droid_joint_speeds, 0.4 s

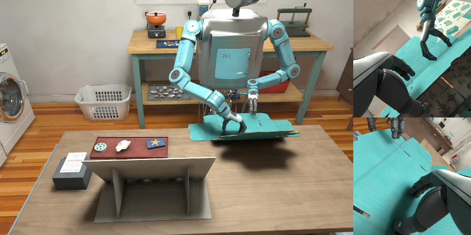R joints 54 20 -52 73 75 -69 -54, 516 -61 797, 0 1 -100, 5 100 1, 65, tips 16 6 124, 21 86 126, 4 86 125. L joints 5 37 -70 119 -74 -61 92, 355 87 795, 68 -12 -73, -71 16 -69, 65, tips 15 -7 125, 21 -86 126, 4 -87 125. Torso joints 288. Base. Camera 1522 -397 1592, -82 4 -57, 5 100 0

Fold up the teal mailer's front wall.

[0.00, -0.03, -0.01, -0.08, 0.01, 0.00, -0.07, 0.33, 0.000, 0.000, 0.000, -0.001, 0.002, 0.000, 0.000, 0.000, 0.000, 0.42, 0.12, 0.22, 0.55, 1.50, 0.02, -0.64, 0.43, 0.000, 0.000, 0.000, 0.000, 0.000, 0.000, 0.000, 0.000, 0.000, 0.000, 0.000, 0.000, 0.000]
